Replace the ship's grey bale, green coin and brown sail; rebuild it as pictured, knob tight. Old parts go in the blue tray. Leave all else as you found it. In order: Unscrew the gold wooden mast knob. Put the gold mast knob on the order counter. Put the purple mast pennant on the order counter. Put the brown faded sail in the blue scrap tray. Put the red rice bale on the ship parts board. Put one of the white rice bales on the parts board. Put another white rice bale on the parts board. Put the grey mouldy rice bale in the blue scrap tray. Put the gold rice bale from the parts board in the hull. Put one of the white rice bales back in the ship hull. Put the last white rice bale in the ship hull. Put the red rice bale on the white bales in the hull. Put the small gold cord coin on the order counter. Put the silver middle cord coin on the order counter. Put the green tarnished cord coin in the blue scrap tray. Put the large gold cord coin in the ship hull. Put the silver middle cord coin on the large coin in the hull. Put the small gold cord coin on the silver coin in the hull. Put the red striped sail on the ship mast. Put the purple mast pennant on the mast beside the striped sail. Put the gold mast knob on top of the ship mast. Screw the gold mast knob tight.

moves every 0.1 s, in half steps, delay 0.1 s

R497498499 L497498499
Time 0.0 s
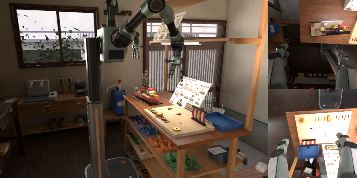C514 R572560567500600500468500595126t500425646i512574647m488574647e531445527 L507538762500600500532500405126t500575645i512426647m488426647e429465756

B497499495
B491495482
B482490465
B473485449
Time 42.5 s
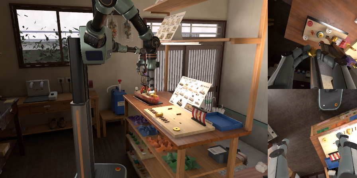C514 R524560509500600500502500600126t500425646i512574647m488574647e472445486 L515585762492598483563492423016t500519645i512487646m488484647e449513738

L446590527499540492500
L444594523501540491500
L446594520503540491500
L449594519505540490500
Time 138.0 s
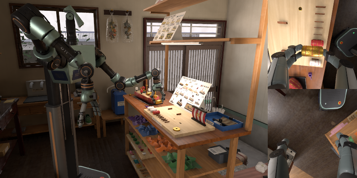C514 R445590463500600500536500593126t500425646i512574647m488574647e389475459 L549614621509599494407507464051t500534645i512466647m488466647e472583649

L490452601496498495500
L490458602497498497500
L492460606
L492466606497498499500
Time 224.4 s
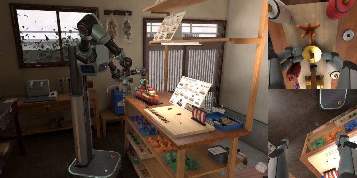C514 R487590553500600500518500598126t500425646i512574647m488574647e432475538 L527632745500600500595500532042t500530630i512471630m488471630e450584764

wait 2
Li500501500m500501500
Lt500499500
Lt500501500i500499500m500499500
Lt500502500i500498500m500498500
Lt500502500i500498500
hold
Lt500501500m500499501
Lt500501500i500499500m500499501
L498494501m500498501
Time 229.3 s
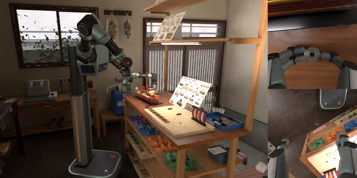C514 R487590553500600500518500598126t500425646i512574647m488574647e432475538 L556651766500600500469500595035t500527629i512475630m488475630e479577749

Li500502500
L498496501
Lm500502500
L497490499
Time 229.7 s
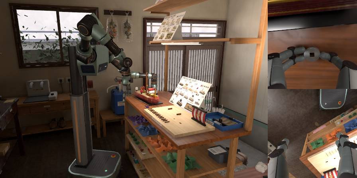C514 R487590553500600500518500598126t500425646i512574647m488574647e432475538 L556651766500600500469500595034t500527629i512475631m488475630e479577749

L496482499500502500500i500502499
L496468501497510499500
L494452502496522499500
L487432500495544497500
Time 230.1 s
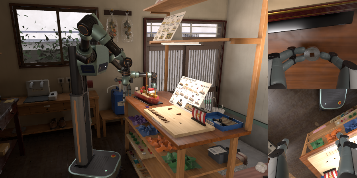C514 R487590553500600500518500598126t500425646i512574647m488574647e432475538 L555645766500600499477501597034t500527629i512475630m488475631e477577752

L478416499495560497500
L468410494494570496500
L459406486494574496500
L449414475497574497500
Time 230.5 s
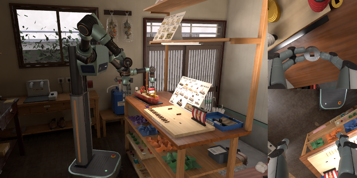C514 R487590553500600500518500598126t500425646i512574647m488574647e432475538 L550627765502600495524505597034t500527629i512475630m488475631e469575762

L443418462499576498500
L439432451501576497500
L436442441503576497500
L437460437504572499500
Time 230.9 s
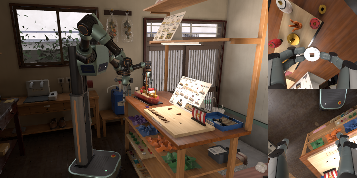C514 R487590553500600500518500598126t500425646i512574647m488574647e432475538 L537612755502600496572502570034t500527629i512475630m488475631e460572772

L440472434506568500500
L454488446505556503500
L471500463505540503500
L485502482503520501500
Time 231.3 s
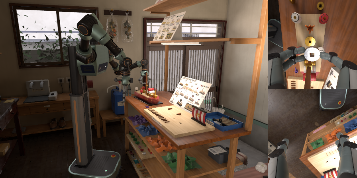C514 R487590553500600500518500598126t500425646i512574647m488574647e432475539 L528609744501600500594500535034t500527629i512475630m488475631e457574771

hold
hold
L499500503498500501500
hold
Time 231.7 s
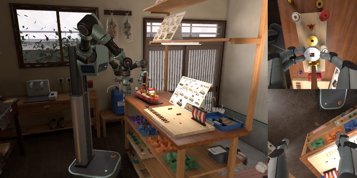C514 R487590553500600500518500598126t500425646i512574647m488574647e432475538 L527609743500600500595500532034t500527629i512475630m488475631e457575771

L498498501
L498500501
L495518504
L494536508
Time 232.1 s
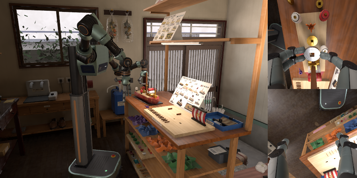C514 R487590553500600500518500598126t500425646i512574647m488574647e432475538 L527611744500600499595500532034t500527629i512475630m488475631e456575771

L495546510
L496546508
L497540503
L498530501
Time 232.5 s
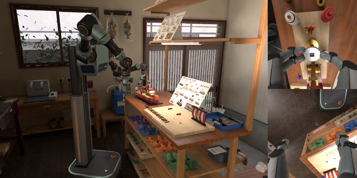C514 R487590553500600500518500598126t500425646i512574647m488574647e432475538 L527620745500600499595500532034t500527629i512475630m488475631e453578770

L498520501
L498516501
L498520501
L498526501501500497500
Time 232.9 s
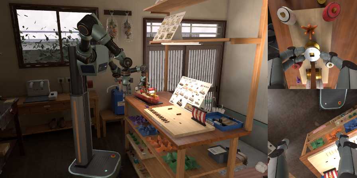C514 R487590553500600500518500598126t500425646i512574647m488574647e432475538 L527625745500600499595500532034t500527629i512475630m488475631e452580768

L497528499
L497524499
L498514501
hold
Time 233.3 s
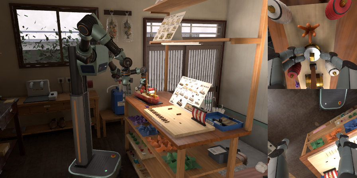C514 R487590553500600500518500598126t500425646i512574647m488574647e432475539 L527630745501600500595499532034t500527629i512475630m488475631e450582766

hold
hold
Lt500499500i500501500
Lt500501500i500501500m500501500
Lt500502500i500498500m500498500
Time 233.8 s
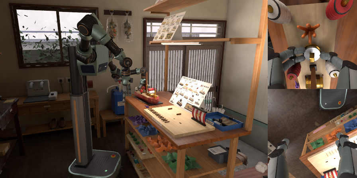C514 R487590553500600500518500598126t500425646i512574647m488574647e432475539 L527630745501600500595499532035t500527629i512475630m488476631e450582766

Lt500503500i500497500m500497500
Li500496500m500496500
hold
hold
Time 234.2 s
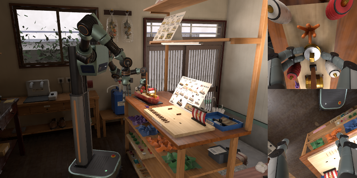C514 R487590553500600500518500598126t500425646i512574647m488574647e432475539 L527630745501600500595499532041t500530629i512472631m488472631e450582766

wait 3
L498486501
L497466499
L499446503501500502500
L498432507
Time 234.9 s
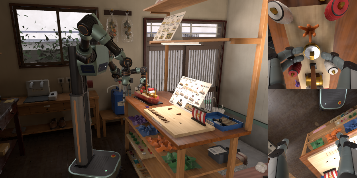C514 R487590553500600500518500598126t500425646i512574647m488574647e432475539 L527626745501600500595499532041t500530629i512471631m488472631e452580768

L494432527499500504500
L491440556498500507500
L489460580498500507500
L488484595498500507500
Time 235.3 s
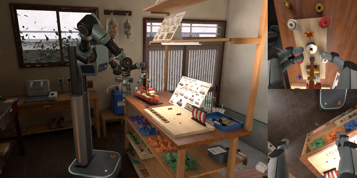C514 R487590553500600500518500598126t500425646i512574647m488574647e432475538 L526613753497600500595503532041t500530629i512471631m488472631e453566780

L486508596
L486530591
L486550583
L486562570501500497500
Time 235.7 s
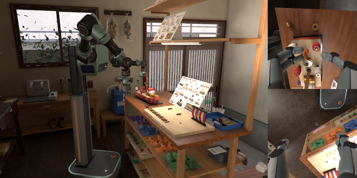C514 R487590553500600500518500598126t500425646i512574647m488574647e432475538 L524617773495600499594505532041t500530629i512471631m488472631e448552788

L484574558501500496500
L483580544502500493500
L484574527502500493500
L487558513502500493500
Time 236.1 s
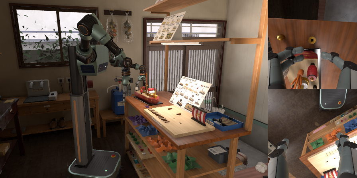C514 R487590553500600500518500598126t500425646i512574647m488574647e432475538 L521633784498600499595502532041t500530629i512471631m488472631e445556788

L493536504
L496514501
hold
hold
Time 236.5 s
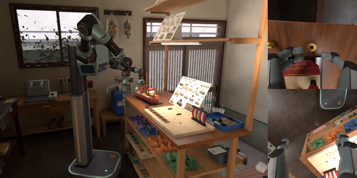C514 R487590553500600500518500598126t500425646i512574647m488574647e432475539 L520639785500600500595500532041t500530629i512471631m488472631e444559786

hold
hold
L497496499
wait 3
L497516499500502500500t500497500i500501500m500501500
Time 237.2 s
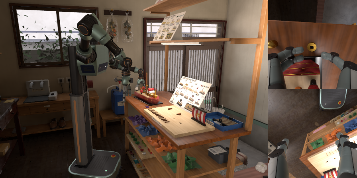C514 R487590553500600500518500598126t500425646i512574647m488574647e432475539 L520639785500600500595500532041t500530629i512471631m488472631e444559786

L497534497499504498500t500495499i500502499m500502499
L497542497t500497500i500501500m500501500
L497540499t500497500i500501500m500501500
L497532499t500499500i500501500m500501500
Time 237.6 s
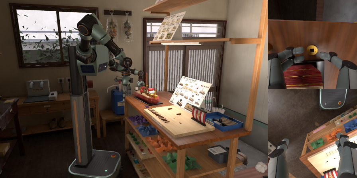C514 R487590553500600500518500598126t500425646i512574647m488574647e432475539 L520647785500600500595500531036t500526629i512473630m488473630e443566782

L497524499
Lt500499500
Lt500501500i500502500m500502500
L498498501t500501500i500501500m500501500
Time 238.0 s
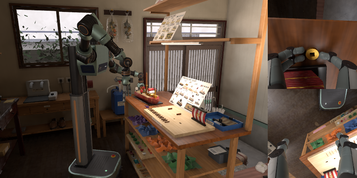C514 R487590553500600500518500598126t500425646i512574647m488574647e432475539 L520651785500600500595500531034t500525629i512474630m488475630e443569780

Lt500499500i500501500m500502500
Lt500501500i500500501m500500501
Li500501501
Lt500496500i500504500m500505500
Li500505500m500505500
Li500505500m500505500
Lt500497500i500505500m500505500
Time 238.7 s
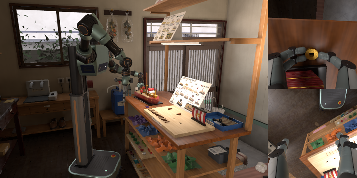C514 R487590553500600500518500598126t500425646i512574647m488574647e432475539 L520651785500600500595500531027t500522629i512478630m488479630e443569780

Lt500503500i500500501m500500501
Lt500500499i500501499m500501499
hold
Lt500497499i500502499m500502499
hold
L498496501
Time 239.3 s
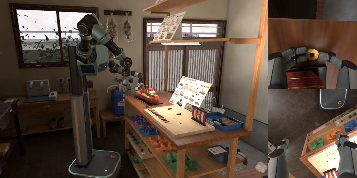C514 R487590553500600500518500598126t500425646i512574647m488574647e432475539 L520651785500600500595500531026t500523629i512480630m488480630e443569780

hold
hold
hold
L497496499
L497490499
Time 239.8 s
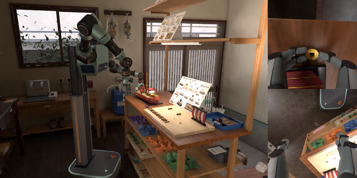C514 R487590553500600500518500598126t500425646i512574647m488574647e432475539 L520650785500600500595500531026t500523629i512480630m488480630e443569780

L497482499
L500468500
L501448502499500503500
L505424503495500504500
